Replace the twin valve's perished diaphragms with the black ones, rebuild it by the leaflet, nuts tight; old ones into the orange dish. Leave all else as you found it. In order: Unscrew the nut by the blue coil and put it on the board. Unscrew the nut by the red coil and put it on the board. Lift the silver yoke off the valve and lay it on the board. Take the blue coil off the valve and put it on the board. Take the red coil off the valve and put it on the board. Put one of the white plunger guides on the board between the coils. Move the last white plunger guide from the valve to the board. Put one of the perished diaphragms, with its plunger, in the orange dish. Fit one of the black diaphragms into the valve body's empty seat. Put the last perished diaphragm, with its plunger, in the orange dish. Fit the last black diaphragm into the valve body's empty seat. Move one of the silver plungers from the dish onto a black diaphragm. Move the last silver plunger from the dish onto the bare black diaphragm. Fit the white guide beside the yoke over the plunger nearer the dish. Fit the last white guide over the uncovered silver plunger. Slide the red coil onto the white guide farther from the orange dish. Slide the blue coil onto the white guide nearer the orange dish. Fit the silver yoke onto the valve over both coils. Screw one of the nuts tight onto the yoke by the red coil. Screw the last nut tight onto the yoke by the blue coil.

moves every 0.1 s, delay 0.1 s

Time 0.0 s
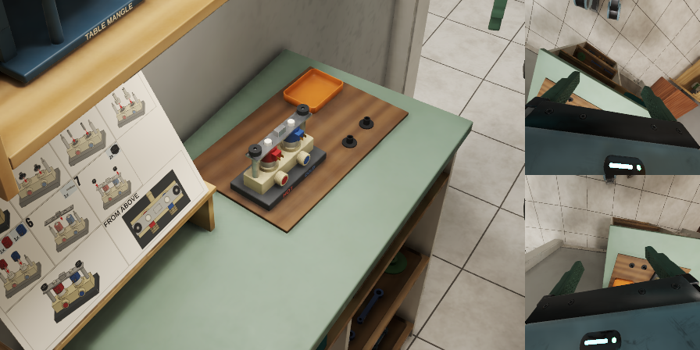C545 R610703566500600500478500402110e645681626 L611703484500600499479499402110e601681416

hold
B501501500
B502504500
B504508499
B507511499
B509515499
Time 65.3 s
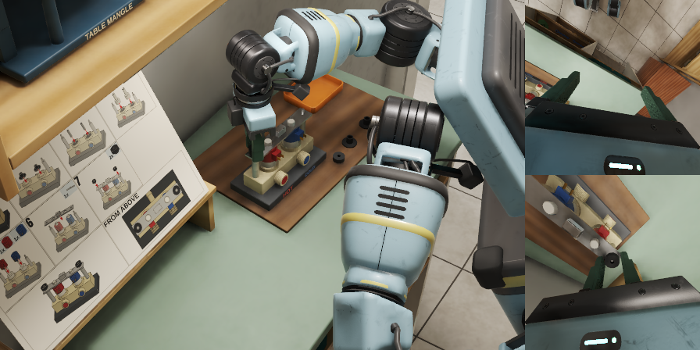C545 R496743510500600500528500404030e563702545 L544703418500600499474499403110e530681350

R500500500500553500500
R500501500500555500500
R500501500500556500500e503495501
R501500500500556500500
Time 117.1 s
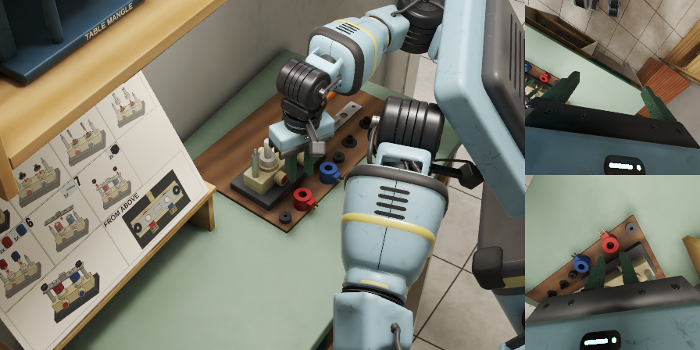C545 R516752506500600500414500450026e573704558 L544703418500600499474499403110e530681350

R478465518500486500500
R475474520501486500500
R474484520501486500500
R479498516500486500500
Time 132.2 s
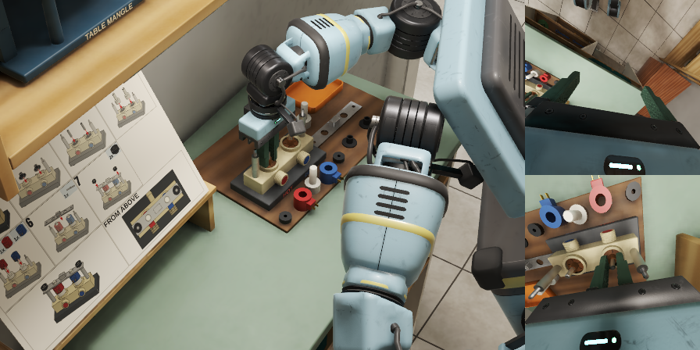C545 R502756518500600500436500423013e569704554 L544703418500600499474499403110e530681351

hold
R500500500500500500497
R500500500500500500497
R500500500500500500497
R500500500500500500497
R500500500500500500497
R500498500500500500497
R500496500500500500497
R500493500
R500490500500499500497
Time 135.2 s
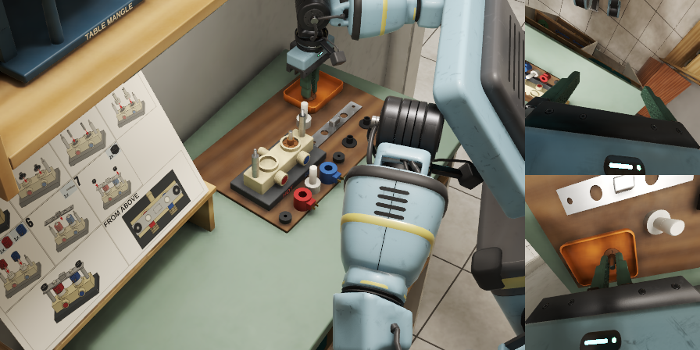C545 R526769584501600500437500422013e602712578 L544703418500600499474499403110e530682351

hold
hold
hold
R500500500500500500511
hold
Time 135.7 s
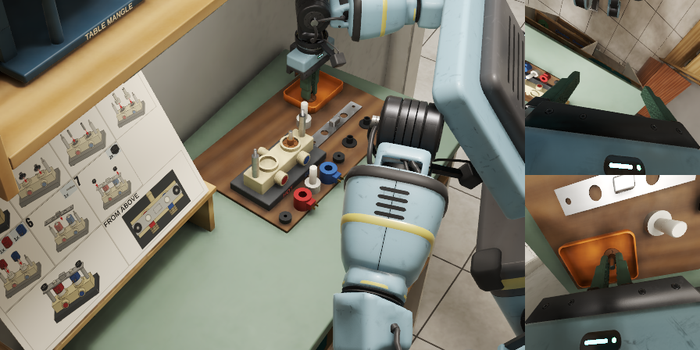C545 R526769584500600500437500422019e602713578 L544703418500600499474499403110e530682351

hold
hold
R500498500
R500493500
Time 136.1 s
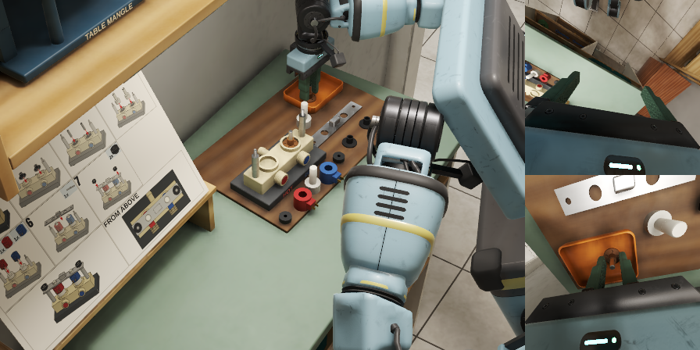C545 R526769584500600500437500422024e602713578 L544703418500600499474499403110e530682351

R501484498
R502476495
R507472487
R513472477
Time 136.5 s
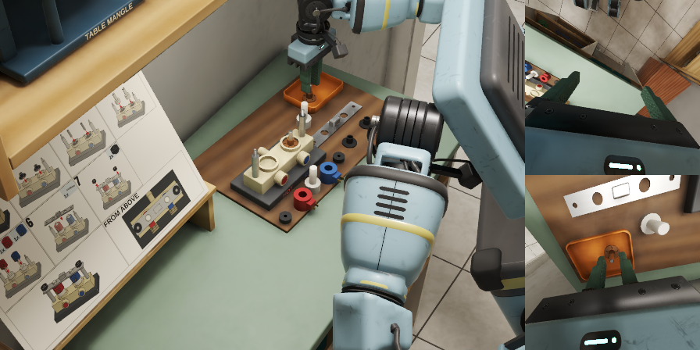C545 R526761582500600500437500422024e602711578 L544703418500600499474499403110e530682351

R518477468
R522488462
R524500459
R523509458e514500504
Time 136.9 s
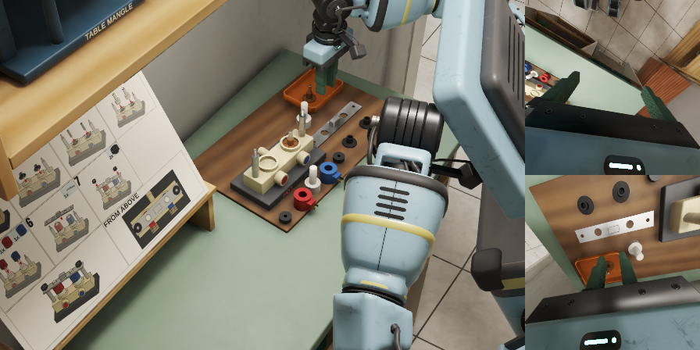C545 R534754568500600500437500422024e608708580 L544703418500600499474499403110e530682351

R522515460
R520519464
R516522472
R510521482
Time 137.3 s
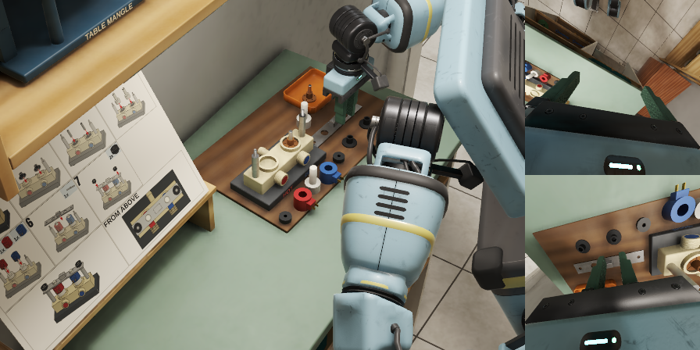C545 R543760551500600500437500422024e613709581 L544703417500600499474499403110e530681350

R505517490
R503512496
R501507499
hold
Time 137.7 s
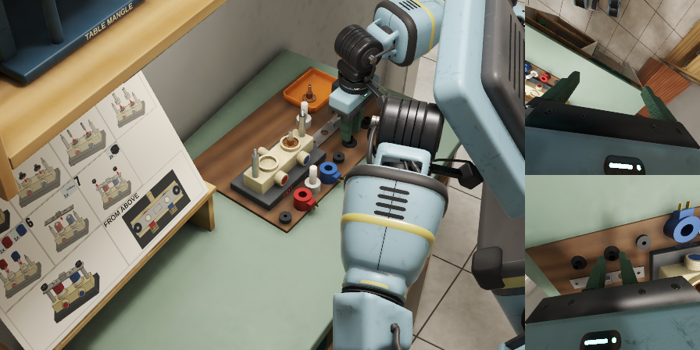C545 R545767548500600500437500422024e614712582 L544703418500600499474499403110e530681350

hold
hold
R499501501
R499502502
R500505501
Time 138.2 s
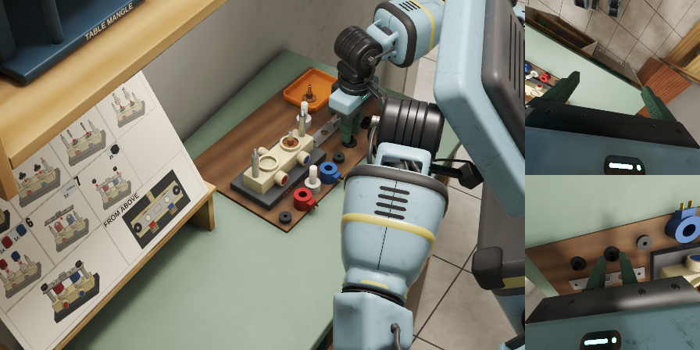C545 R545767548500600500437500422024e614712582 L544703418500600499474499403110e530681350

R500507501
R500506500
R500504500
hold
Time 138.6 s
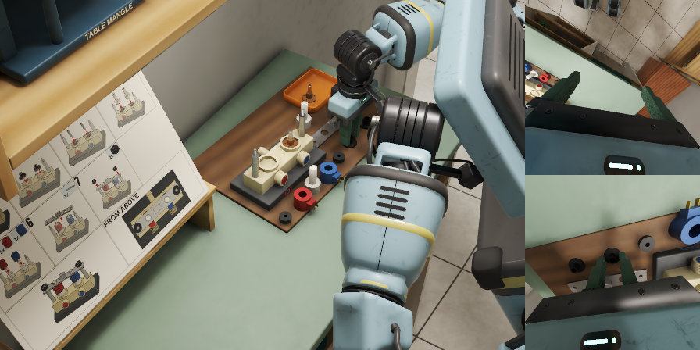C545 R545770548500600500437500422024e614713582 L544703418500600499474499403110e530681350

R500501500
R500500500500500500486
hold
R500500500
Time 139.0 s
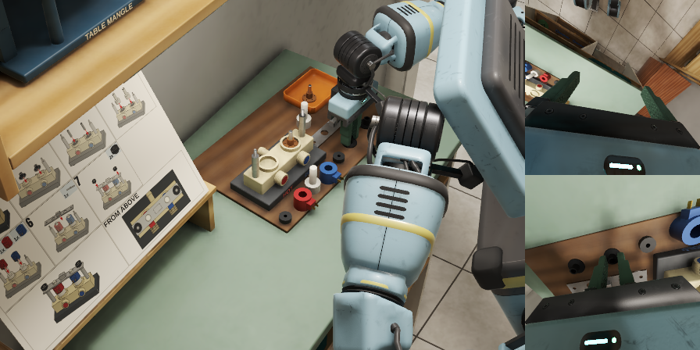C545 R545770548500600500437500422014e614713582 L544703418500600499474499403110e530681350

hold
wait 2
R500498500
R500495500
R499487500
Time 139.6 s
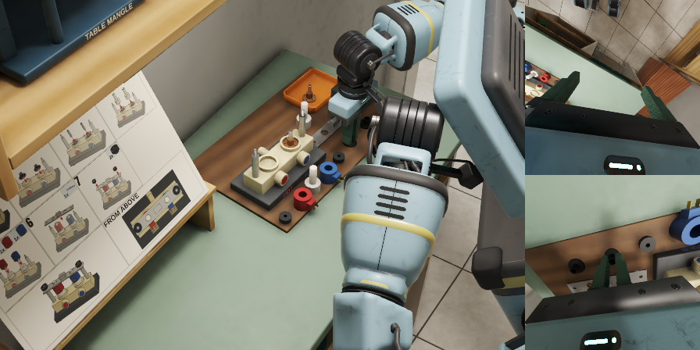C545 R545770548500600500437500422012e614713582 L544703418500600499474499403110e530681350

R499478499
R496468497e495486497
R492461495
R485457490
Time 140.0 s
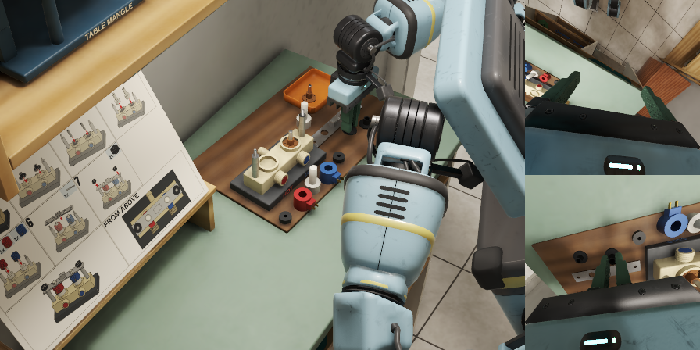C545 R544759547500600500437500422012e613710581 L544703418500600499474499403110e530681350

R479460485
R471466480
R465474476
R461484472
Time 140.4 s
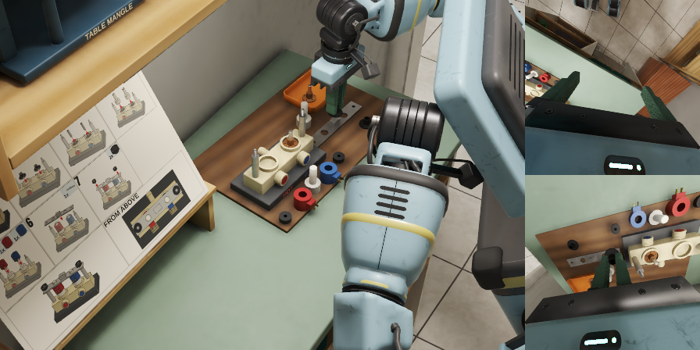C545 R531741539500600500437500422012e597701574 L544703418500600499474499403110e530681351

R460493471e458488473
R459501470e460490471
R459508471e463497471
R462516474
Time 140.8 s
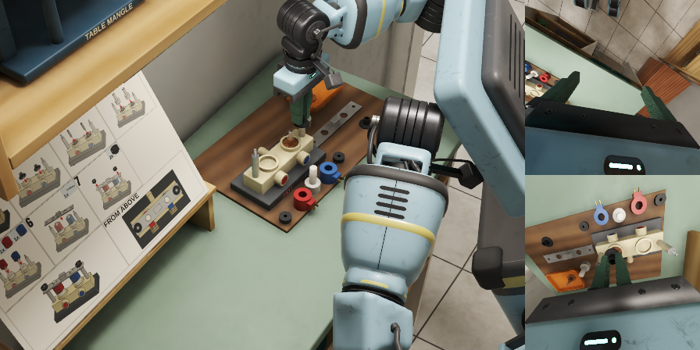C545 R516740528501600500437500422012e584697565 L544703418500600499474499403110e530681351

R466521477
R475523483
R485523489
R493518496
